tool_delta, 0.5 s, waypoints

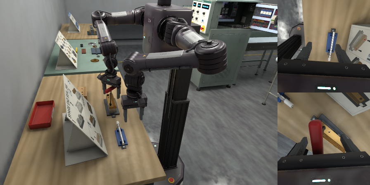R -139 593 1011, 0 100 0, -87 0 49, 90. L -1 553 727, 0 100 1, -97 0 -26, 64. Base. Camera 725, 2 49 87, 100 -4 0

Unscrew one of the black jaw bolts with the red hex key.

R498503500 L499500500500500500500 B500500500
